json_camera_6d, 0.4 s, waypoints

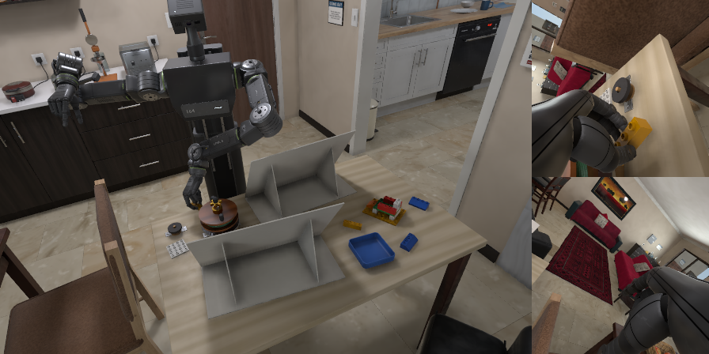R -596 -171 971, 12 96 26, 7 25 -96, 55, tips 13 -7 104, 13 85 105, 5 36 62, -8 33 55, -18 33 50. L -265 110 1217, 32 87 38, 61 -49 62, 11, tips 13 -28 104, 20 -51 105, 5 -51 105, -8 -35 48, -18 -34 44. Base. Camera 817, -8 -82 -57
{"right": {"position": [-0.596, -0.171, 0.971], "rotation": [0.991, -0.131, 0.039, 0.071, 0.254, -0.965], "gripper": 0.055, "thumb": [0.013, -0.007, 0.104], "index": [0.013, 0.085, 0.105], "middle": [0.005, 0.036, 0.062], "ring": [-0.008, 0.033, 0.055], "little": [-0.018, 0.033, 0.050]}, "left": {"position": [-0.265, 0.110, 1.217], "rotation": [-0.730, -0.032, 0.683, 0.605, -0.495, 0.623], "gripper": 0.011, "thumb": [0.013, -0.028, 0.104], "index": [0.020, -0.051, 0.105], "middle": [0.005, -0.051, 0.105], "ring": [-0.008, -0.035, 0.048], "little": [-0.018, -0.034, 0.044]}, "base": [0.000, 0.000, 0.000]}

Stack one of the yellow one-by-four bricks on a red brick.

{"right": {"position": [-0.595, -0.171, 0.972], "rotation": [0.990, -0.134, 0.043, 0.076, 0.257, -0.963], "gripper": 0.054, "thumb": [0.012, -0.006, 0.104], "index": [0.013, 0.086, 0.105], "middle": [0.005, 0.036, 0.062], "ring": [-0.008, 0.033, 0.055], "little": [-0.018, 0.033, 0.050]}, "left": {"position": [-0.273, 0.019, 1.153], "rotation": [-0.729, -0.031, 0.684, 0.605, -0.497, 0.622], "gripper": 0.000, "thumb": [0.014, -0.045, 0.098], "index": [0.019, -0.043, 0.102], "middle": [0.005, -0.042, 0.101], "ring": [-0.008, -0.035, 0.047], "little": [-0.018, -0.034, 0.044]}, "base": [0.000, 0.000, 0.000]}
